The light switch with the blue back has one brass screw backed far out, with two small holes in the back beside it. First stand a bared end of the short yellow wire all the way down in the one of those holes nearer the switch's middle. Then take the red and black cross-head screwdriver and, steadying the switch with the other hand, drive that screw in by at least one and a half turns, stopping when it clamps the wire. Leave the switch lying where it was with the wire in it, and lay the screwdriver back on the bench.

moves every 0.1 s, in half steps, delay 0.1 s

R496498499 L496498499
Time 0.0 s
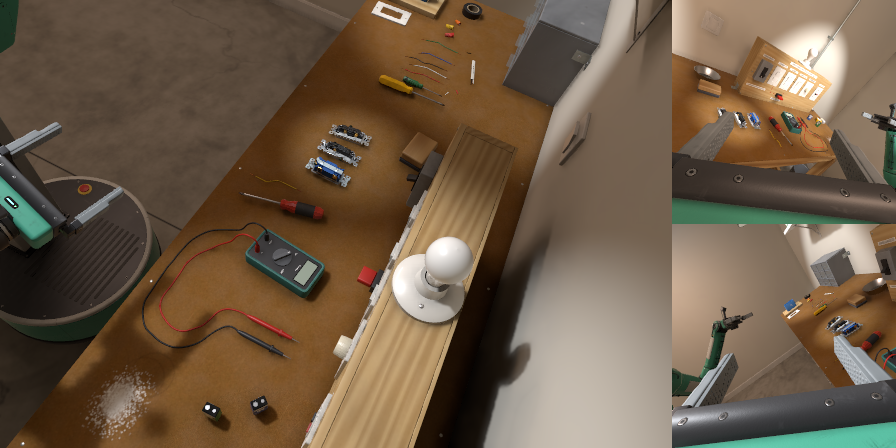C558 R431645357558507581572541444110e338710324 L470650515551507414422462451110e366699569

R506504507496502500500 L503508488500502504500
R523512518489504500500 L512524470498506510500
R543524532482506502500 L524542449497510518500
R560534543478508502500 L533558433496514526500
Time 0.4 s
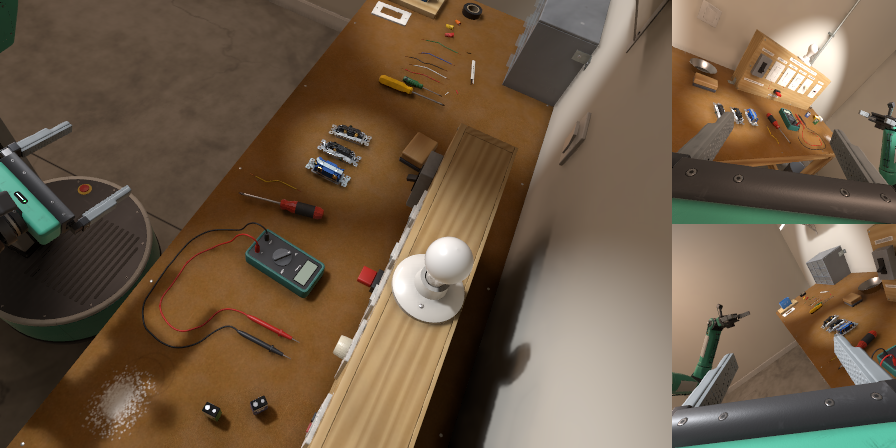C558 R437648361560513579571537440110e341709324 L473655509546510412423456454110e369698570

R569536549473510502500 L535566423497516529500
R571536549473512502500e549484513 L534566419499516530500
R569536549471512502500e551484518 L529562415502516529500
R569536549471512502500 L524556411502516527500
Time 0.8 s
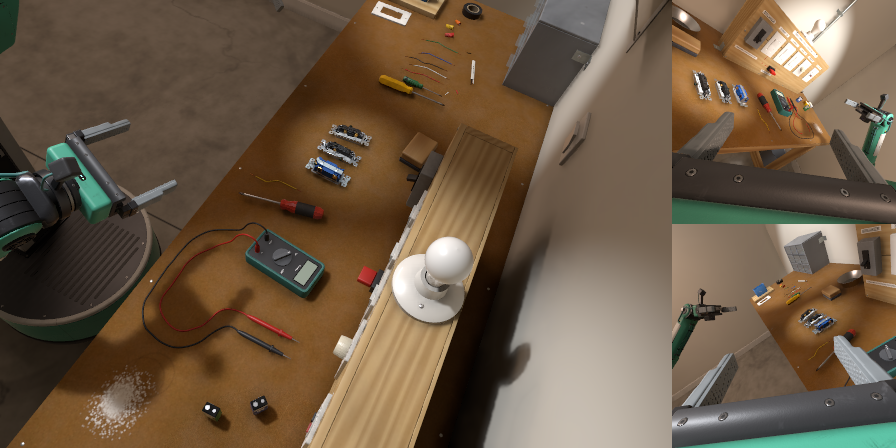C558 R450655370565527571566528430110e348706325 L480667495534516408428441463110e377694572

R569536549471512502500 L522552406505516526500
R569538549473510502500 L519550404509516525500
R567536548473510502500 L515546403512518524500
R567534548471512502500 L512542399514518525500
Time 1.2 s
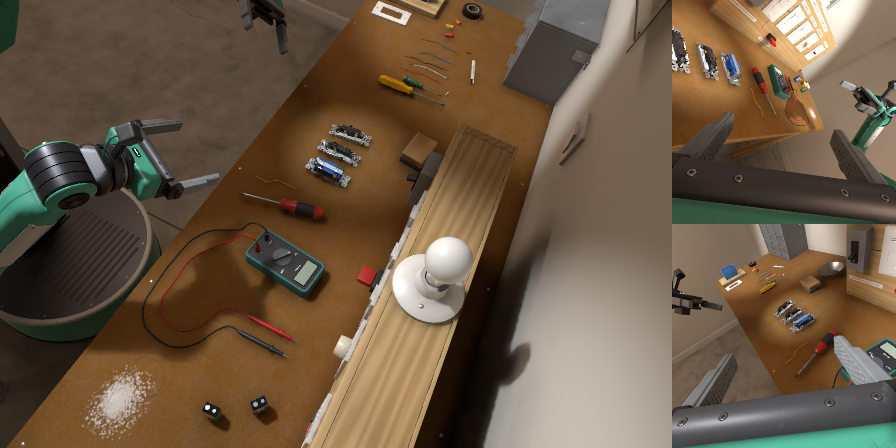C558 R468665382569544558559512420110e362700330 L485681472516527405438428469110e398686570

R561530541475510503500 L508538398517518522500
R548524532480508503500e543482532 L506536399520518521500
R527514519487506501500 L502534397522516520500
R509504510 L497530398528516517500
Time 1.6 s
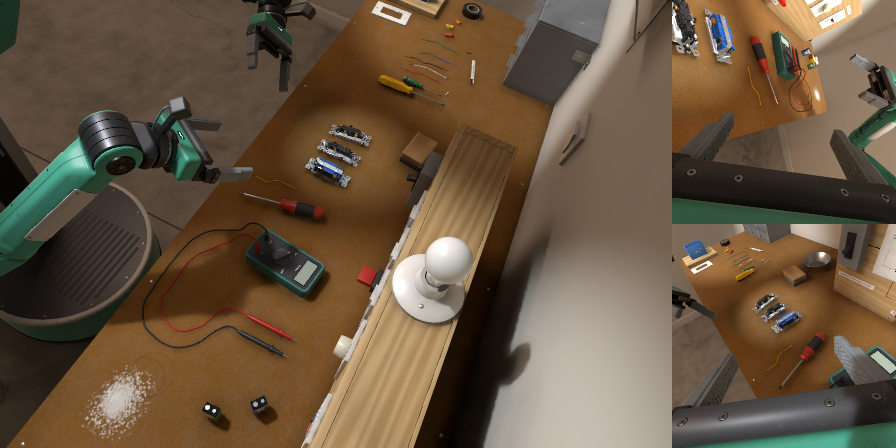C558 R478670389571553547555501416110e369697335 L487688454501539408445423467110e412684563

L496526402531516514500
L497524409532514512500
R496498499 L499522422534512511500
L499520431536510508500
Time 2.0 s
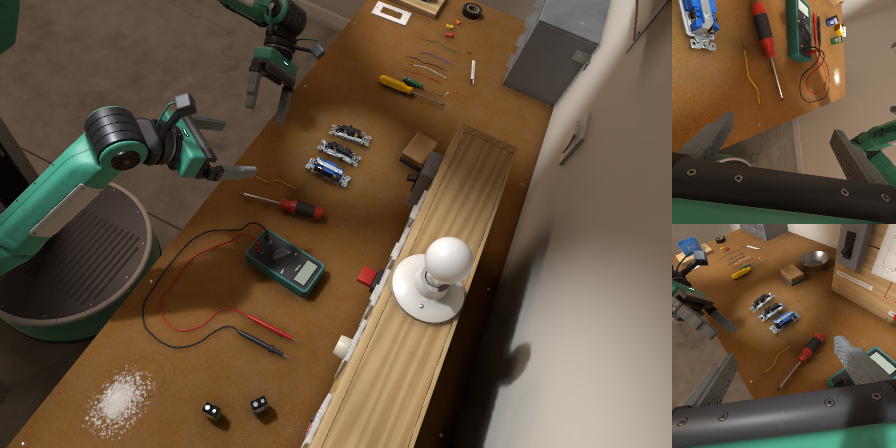C558 R479670389571553546554500416110e371696336 L487695434486557419449426456110e429684545

L499516442537506504500
L501514449538504502494
L504510458537504499500
L508506464538502498488
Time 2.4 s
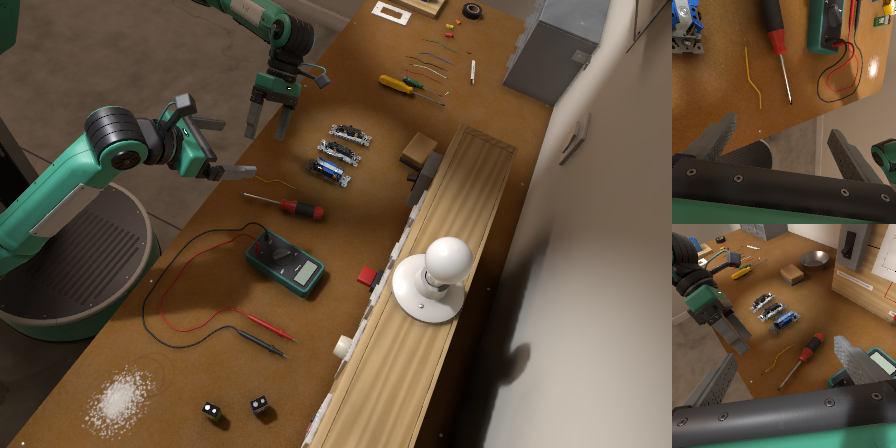C558 R479670390571553546554500416110e371696336 L488699422480576438449438440104e442680529

L512502475538498496500
L516498482537496493484
L517494490536494491500
L521490495537494489483
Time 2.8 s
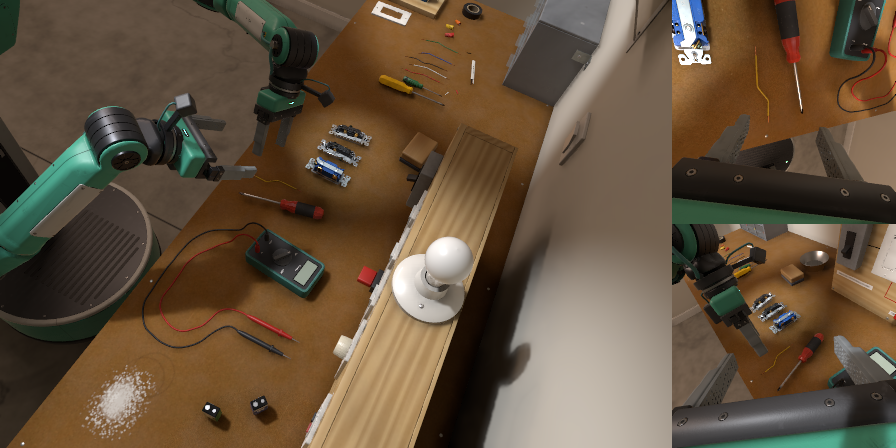C558 R479670389571553546554500416110e371696336 L491700417484591461448458425076e449673515

L524490499537492489500
L525490501535492488485e518472443
L523496501531492486500e514476448
L523504496529492488490
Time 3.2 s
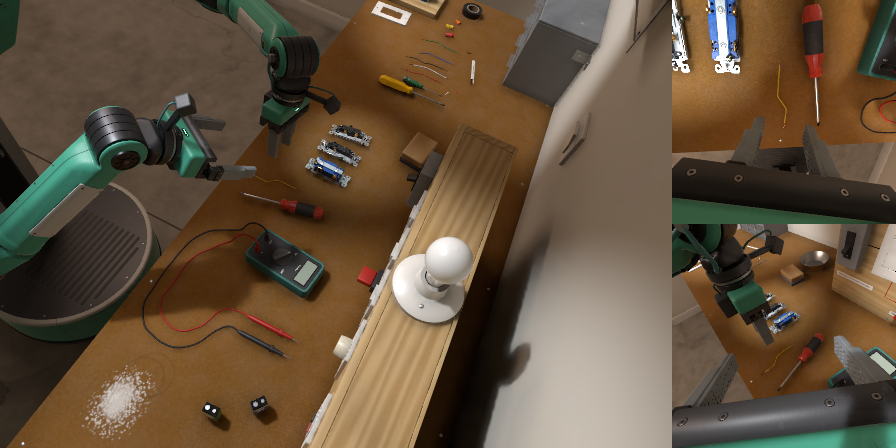C558 R479670389571553546554500416110e371696336 L498699417495599487451486414044e455665502

L521524489523494490500
L517548479516496493496
L512560475510498497500
L510558476
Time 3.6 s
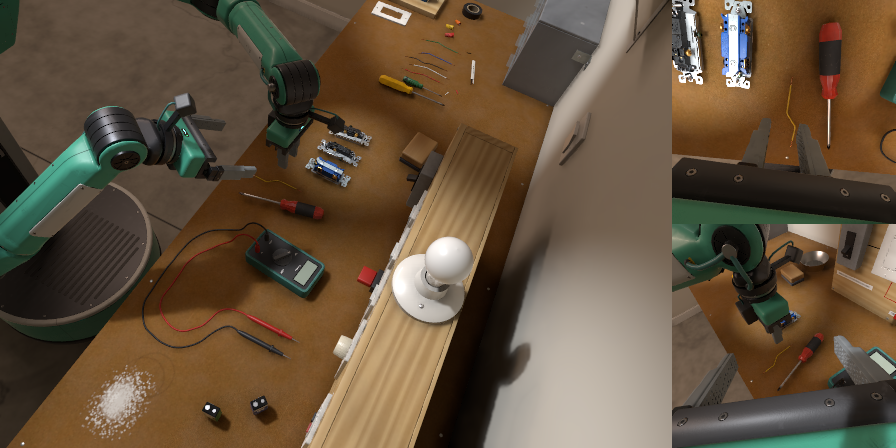C558 R479670389571553546554500416110e371696336 L502706414499600499453499411030e456664495

L505540483
L498518493499500497500
hold
hold
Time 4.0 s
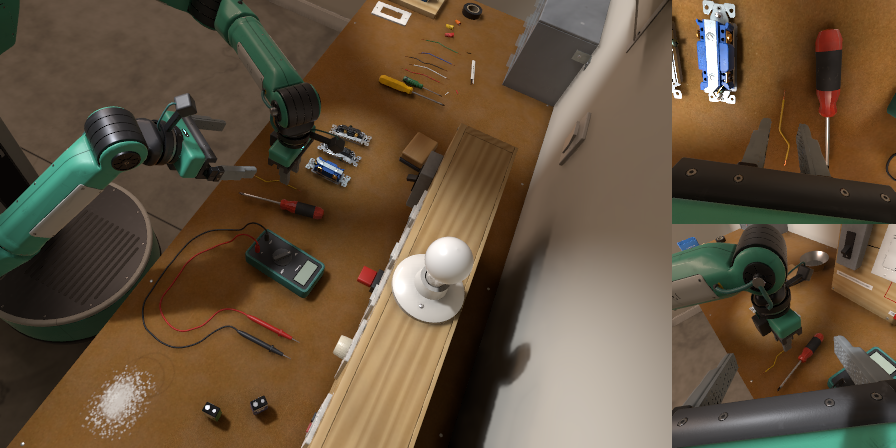C558 R479670389571553546554500416110e371696336 L503714411500600500453500411030e455666490

hold
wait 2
R496498499 L496494499
hold
hold
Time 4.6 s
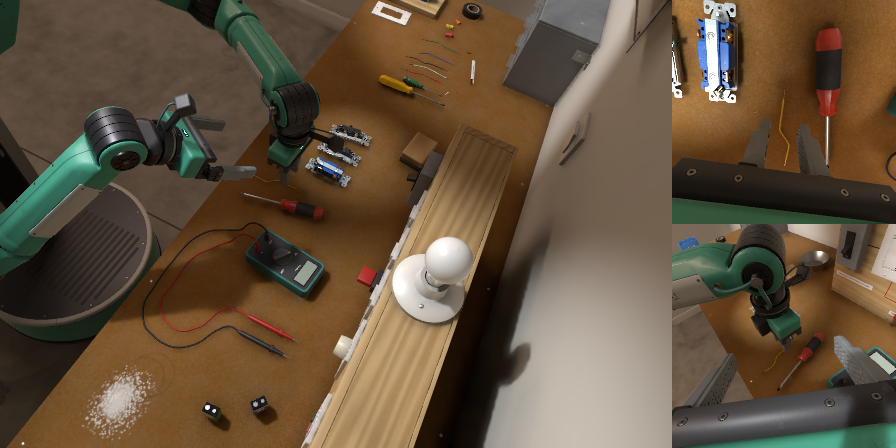C558 R479670389571553546554500416110e371696336 L503713411500600500453500411030e455666490

hold
L502526501500496500491
L504552501500490500488
L502556501
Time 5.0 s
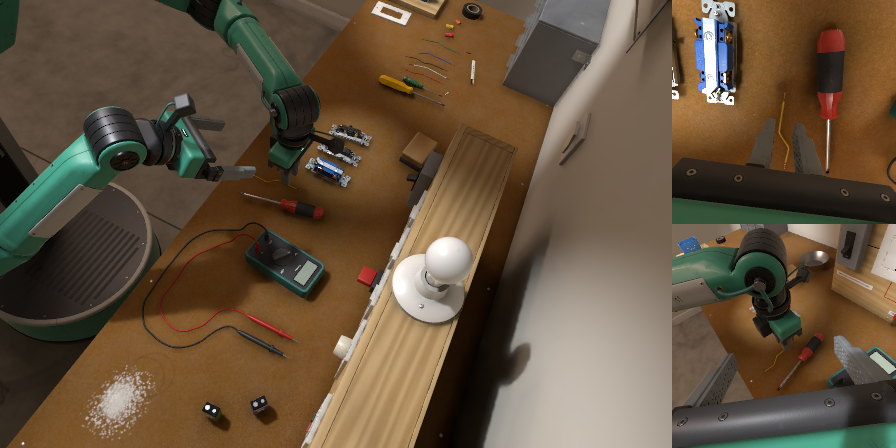C558 R479670389571553546554500416110e371696336 L503717411500600500455500411018e454667490

L499540502
R496496500 L497520501
hold
hold
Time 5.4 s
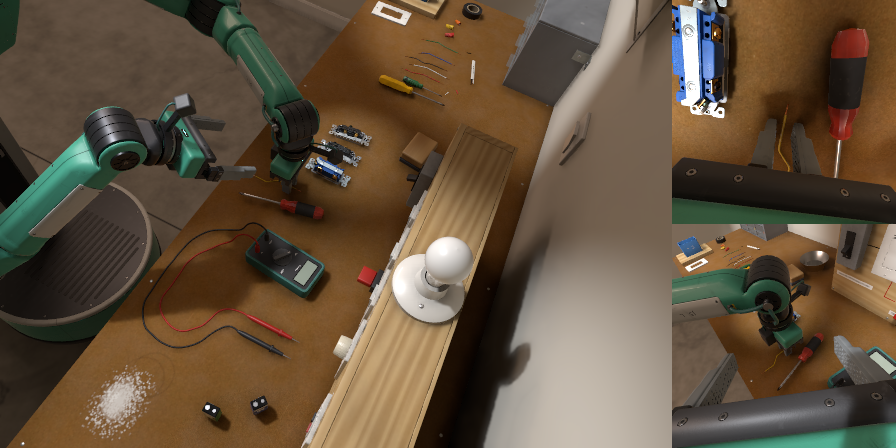C558 R479670389571553546554500416110e371696336 L504724411500600500457500410018e453670489

L498498499500500500482
hold
hold
hold
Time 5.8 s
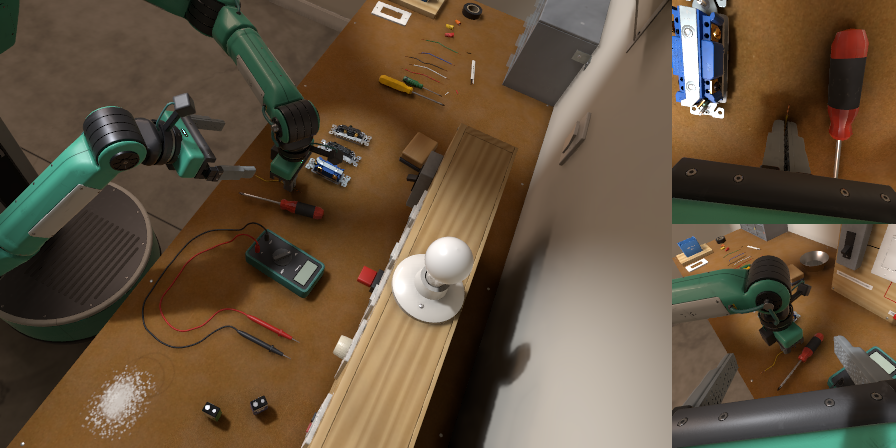C558 R479670389571553546554500416110e371696336 L504724411500600500457500410002e453670489

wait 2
L497474501
L502454501497500497500
L511446504489504489500
L520454508483508483500
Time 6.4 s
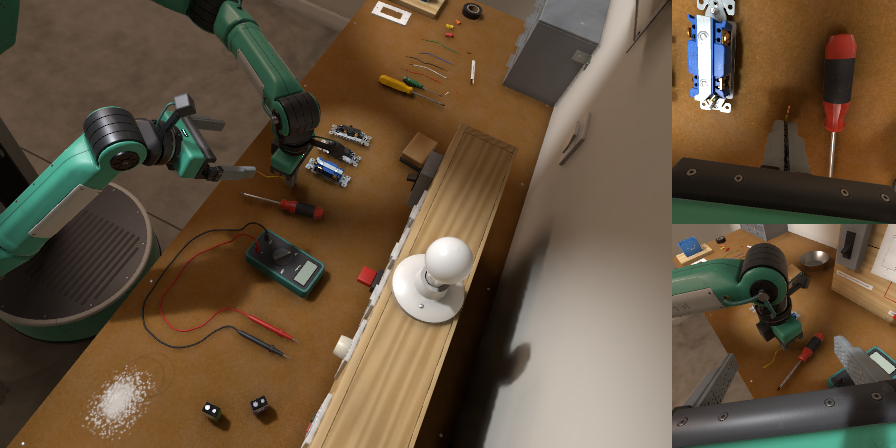C558 R479670389571553546554500416110e371696336 L504719411502600498457499410002e454669490

L530462512477510476500
L534468511476512473500
L534470511474512473500
L532468511474512474500
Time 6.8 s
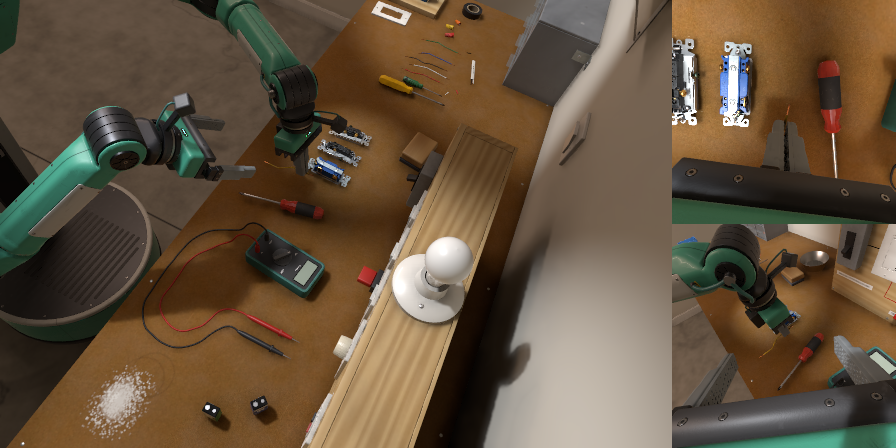C558 R479670389571553546554500416110e371696336 L511711413518597482449493414002e454668501

L530470512474510474500
L532468511474510473500
L532466511474512473500
L530466510474512473500
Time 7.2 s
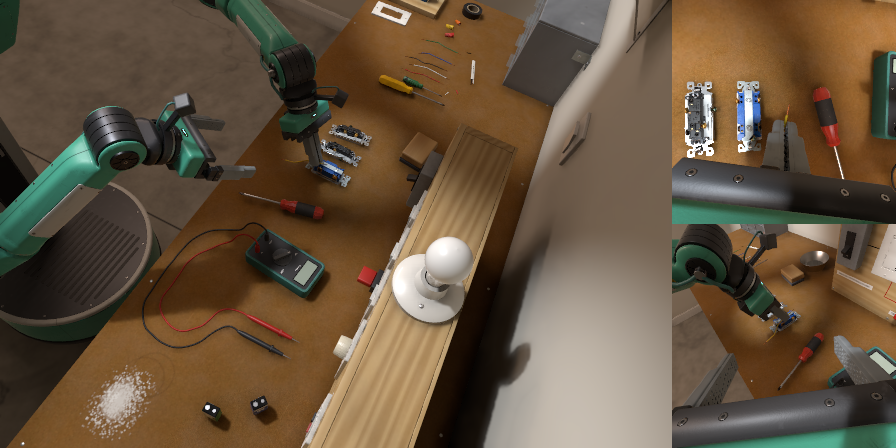C558 R479670389571553546554500416110e371696336 L519704416534586462441488420002e451669513

L530466510474512474500
L530466510474512474500
L530466512474510473500
L528464511474510473500
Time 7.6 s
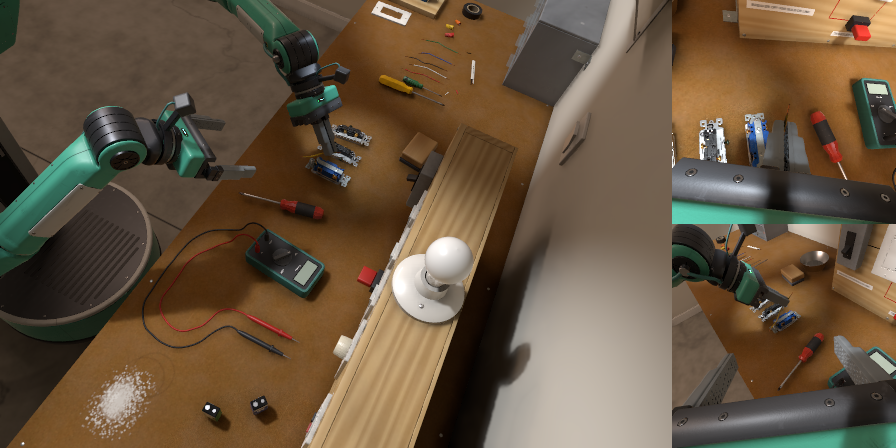C558 R479670389571553546554500416110e371696336 L526698418544570444432485428002e448672523

L528464511474512473500
L528464511474512473500
L527466513474512473500
L523470511474512474500
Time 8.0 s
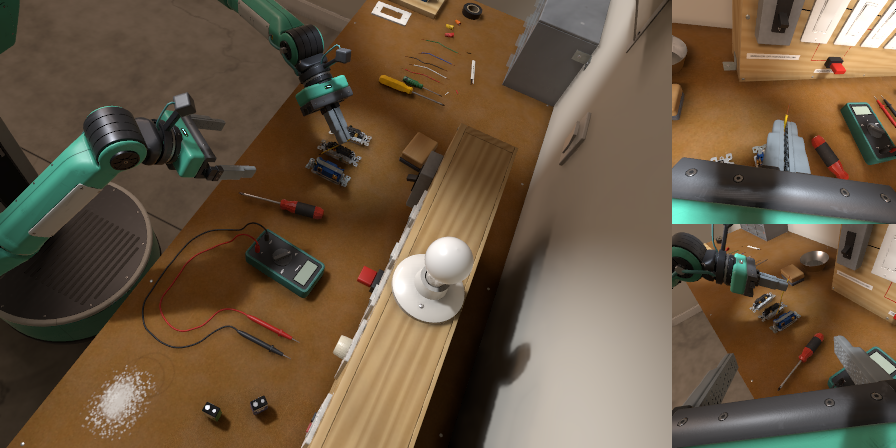C558 R479670389571553546554500416110e371696336 L532690421550548428423487437002e444674529

L520474510474512473500
L512484507474510473500
L503500503474510473500e470568477
L496516500475510475500
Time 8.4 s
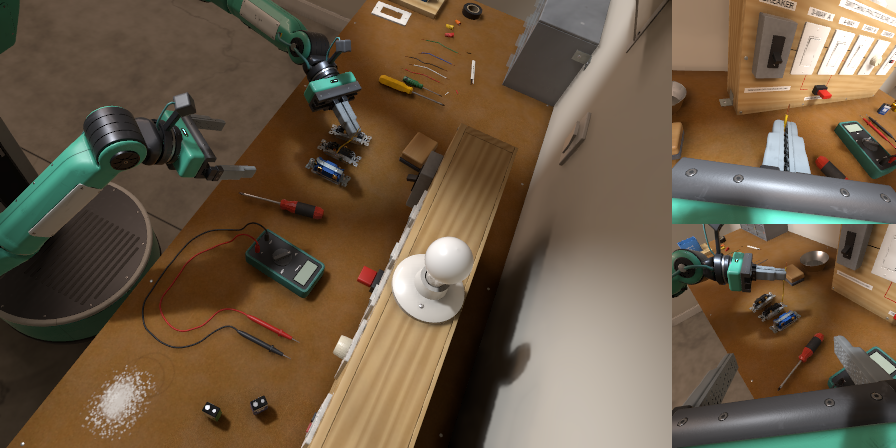C558 R479670389571553546554500416110e371696336 L536686423551524417416491446002e441679531

L489524500480510479500
L487522499483508483500
L490512498
hold
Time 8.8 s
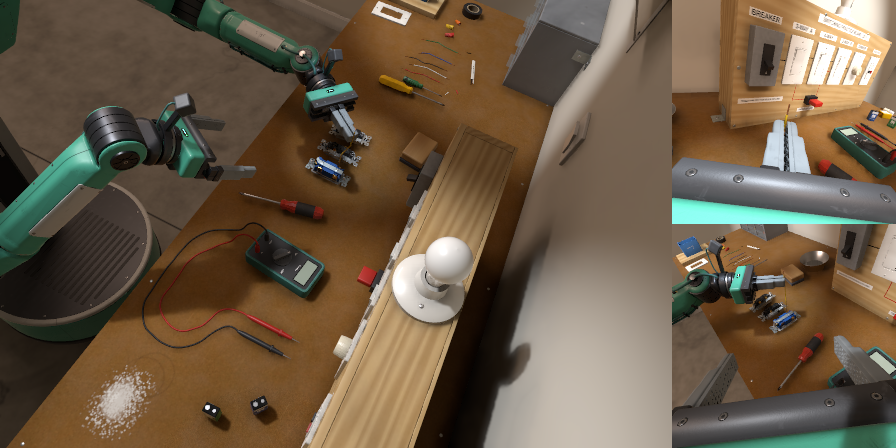C558 R479670389571553546554500416110e371696336 L535691423548505412412496452002e432696524

L496494499501500498500
L496496499
hold
hold
hold
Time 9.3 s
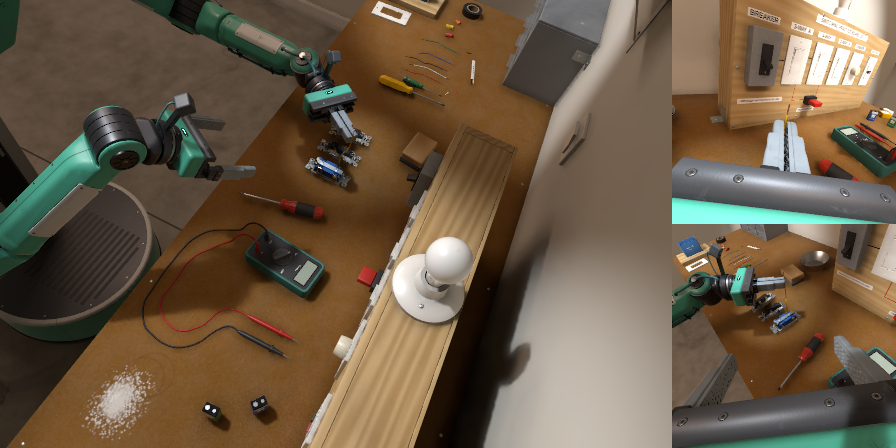C558 R479670389571553546554500416110e371696336 L535691423548505412412497452002e431698523

hold
L496496499
hold
L496496499
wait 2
L498504499
L497508501
L497506501
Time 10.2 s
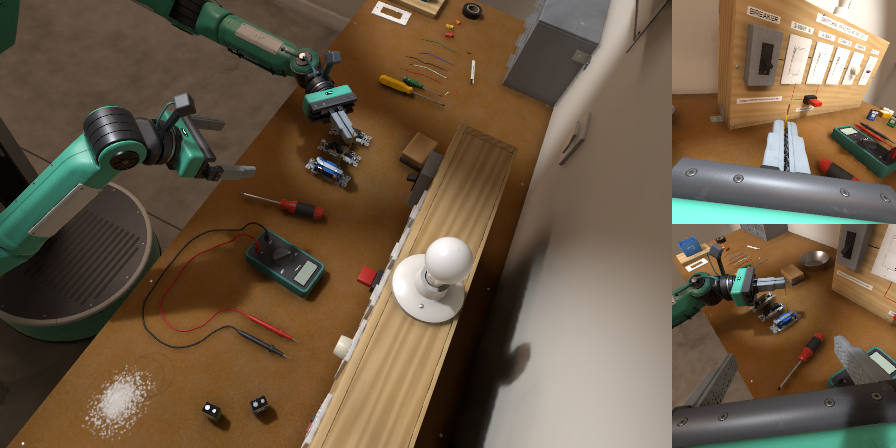C558 R479670389571553546554500416110e371696336 L535692423548505412412497452002e431698523

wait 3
L498498499
L497502501
L497504501
L496508499
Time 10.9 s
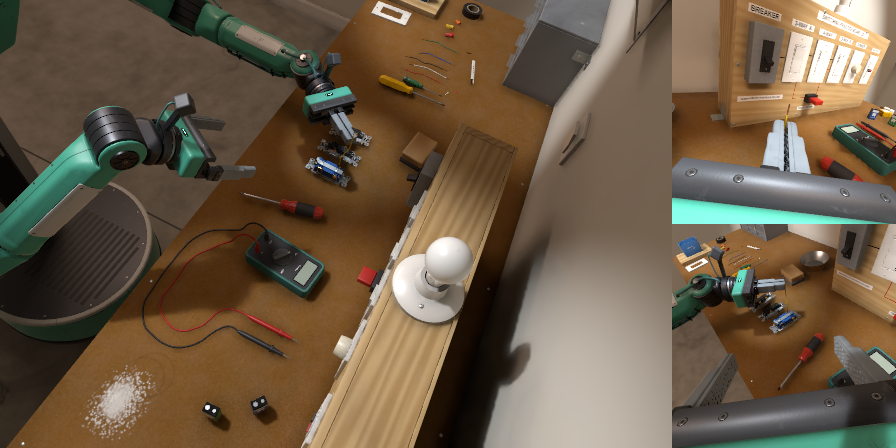C558 R479670389571553546554500416110e371696336 L535693424548505412412497452002e431698522

L496510499
L496512499
L496512500
hold
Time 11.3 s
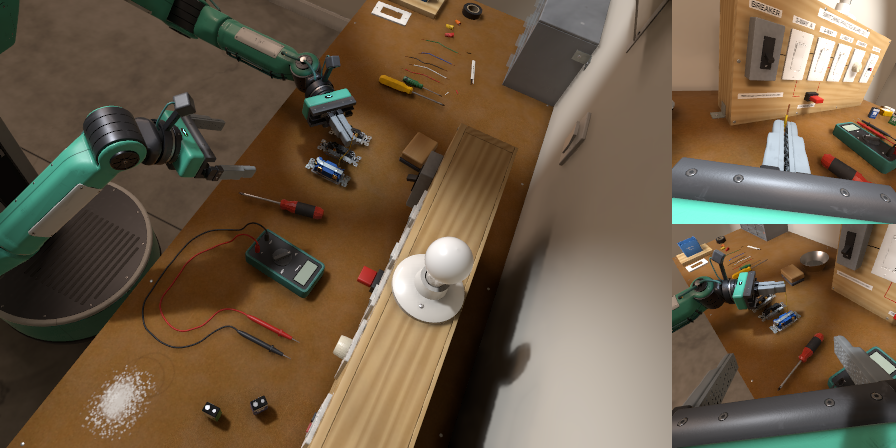C558 R478670389571553546554500416110e371696336 L535695424548504412412497452002e430700521

hold
hold
L496500499
R495498496500498500495 L496500499500500500524
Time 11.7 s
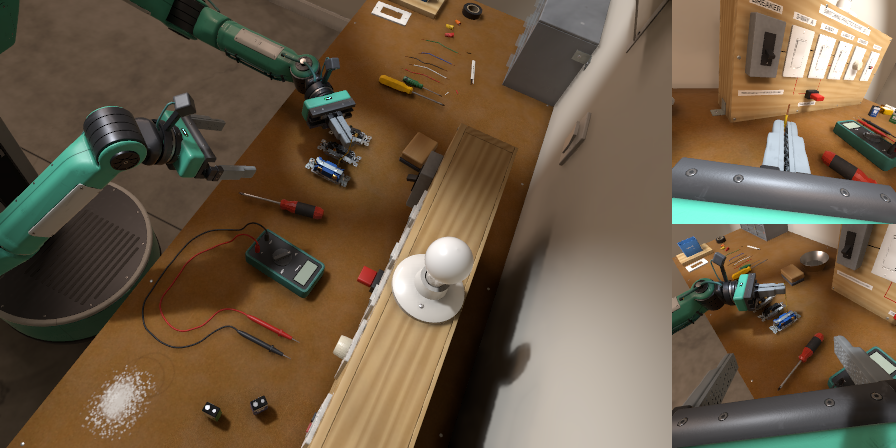C558 R479670389571553546554500416110e371696336 L535696424548505412412497452002e430700521

R492498482504494501500
R487498463509486506490 L496498500
R479498440512478507500 L486492518
R473496427516472508491 L474486539
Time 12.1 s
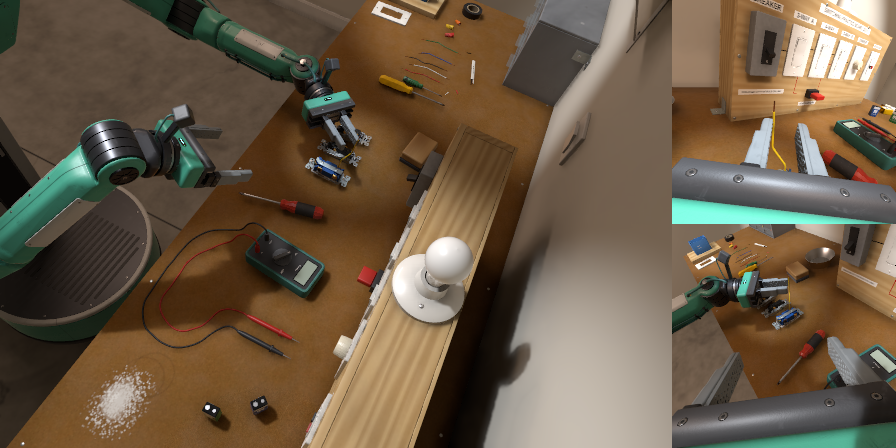C558 R477670384566553553560505420096e369696333 L535697424548505412412496452026e430700521

R471496422516468508500e489484468 L468482550506498502500
R470494424515468510491e496482473 L466482542512496509500
R471494422517468511500e501476475 L472482523518494514500
R472494418517468511491e507470477 L476484506521492517500
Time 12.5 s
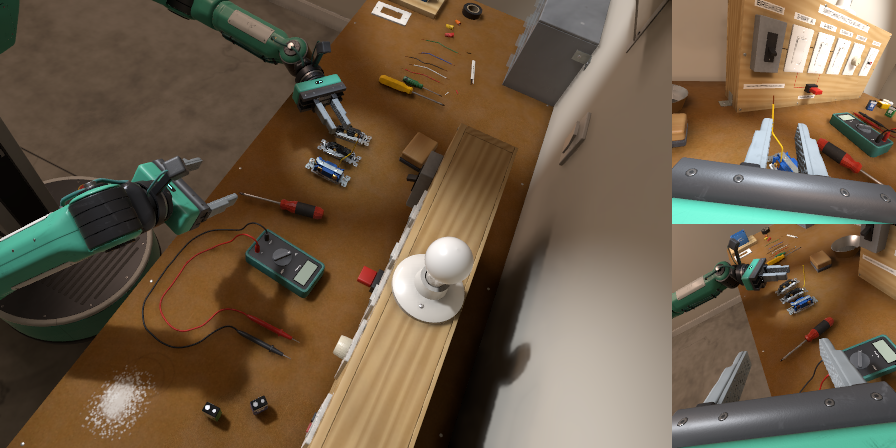C558 R471670368549549572575518437078e366693326 L529694433549512414414496450026e427696535

R472496418517470511500 L480484496524490520500
R471496422515470510492 L479486494525490523500
R471494422515470510500 L480484492525490523500
R470492424516470508495 L479488487525488523500
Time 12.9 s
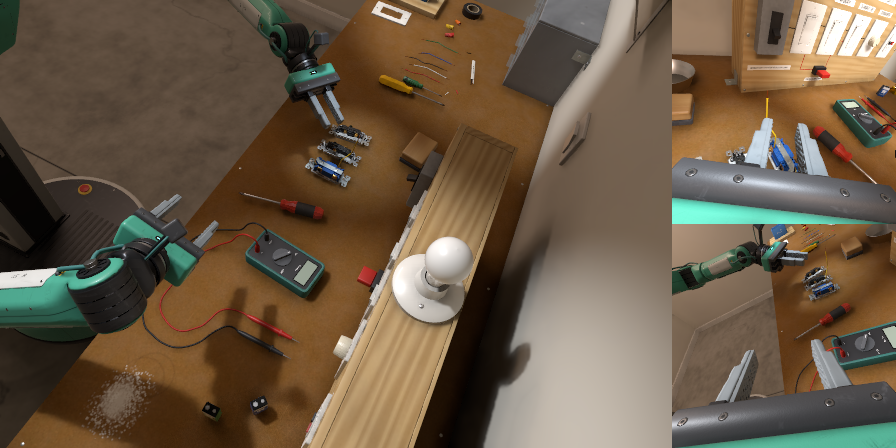C558 R465669349524541588586532461061e368684320 L524691432551536422419493442026e436672546

R473494433514474508500e518442477 L477490482525486523500e527484474
R477496448511480511500e513442473 L472492478525484523500e528486468
R486496469510502540500e502448468 L465494473523482522500
R494498489508524578500 L460500469522480521504
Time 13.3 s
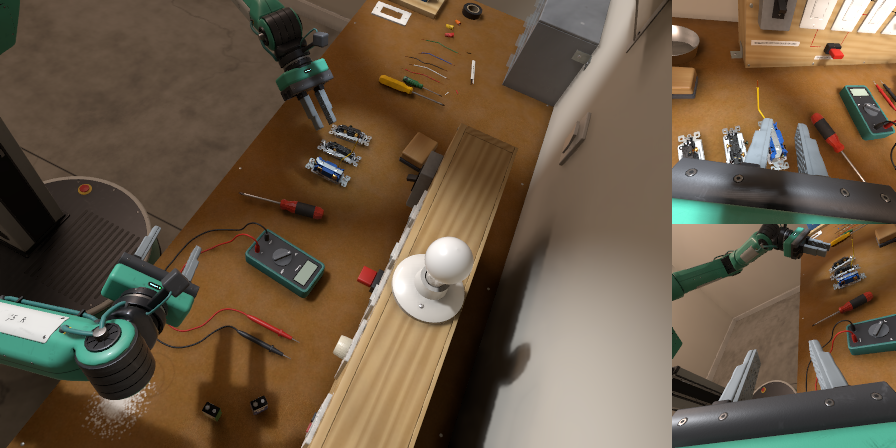C558 R461668338509533594584548475056e370673314 L519690428552558437427491432026e441669541

R496498499507536597500 L456504465518478520500
R497498501506536595500 L451508461519478518505
R497500501503524563500 L445512455517474517500
R497498501502510527500 L438516450516472515500
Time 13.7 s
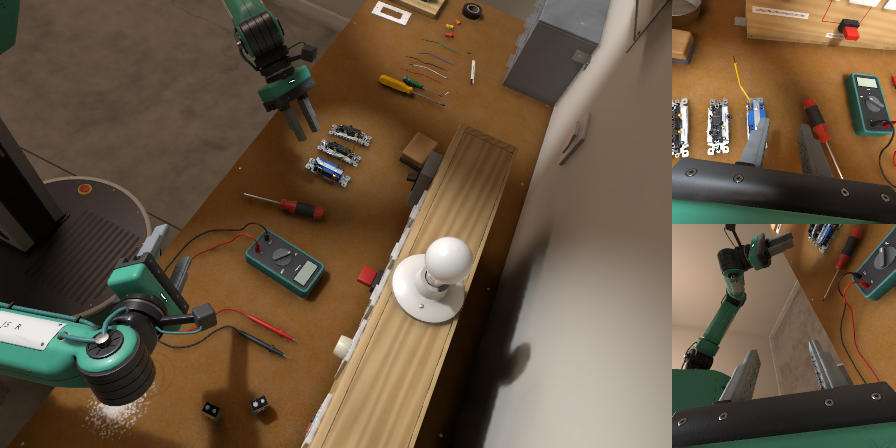C558 R461668338509534594533587465056e368671311 L509692420552572454441492419033e446671529

L435520446516470515500
L433522446514470514505
L430524444514468514500
L431524445514468514500
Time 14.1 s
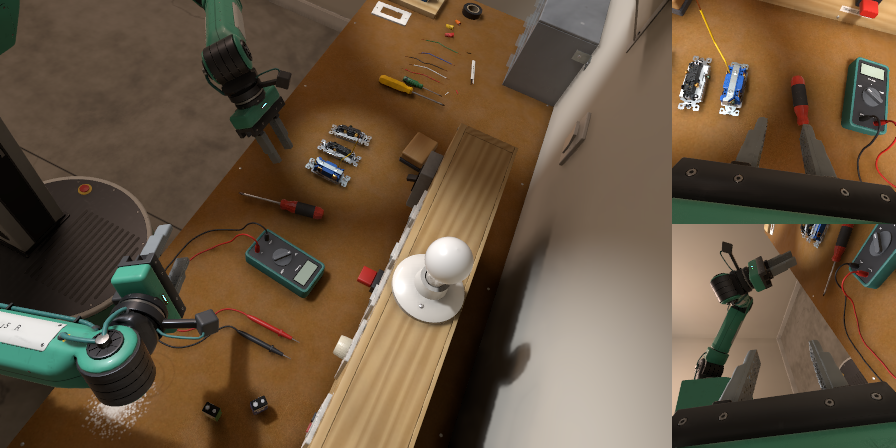C558 R461668338509534594531589465056e368671311 L497697410552580471459495409038e449674516

L443530449513472511500
L457540457511476511500
R497498501 L480550475506486507500
L500550489503494503503
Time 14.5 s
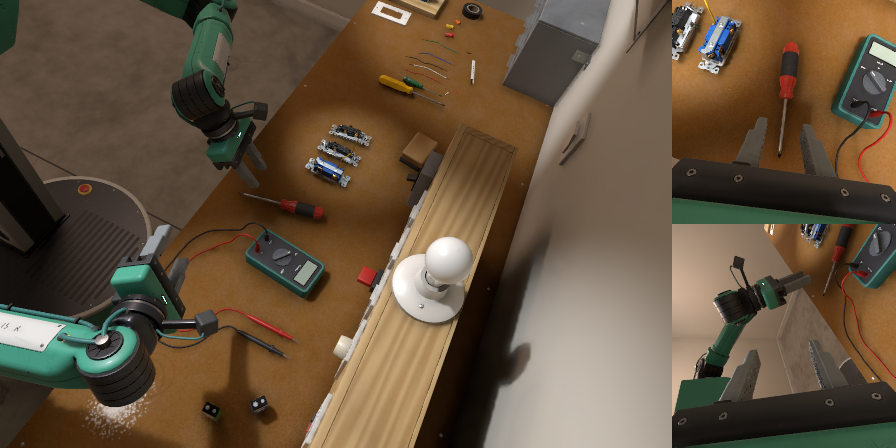C558 R460668338509534594531589465056e368671311 L486704400549586488477500403038e450678497

L508534501
hold
hold
L497498501
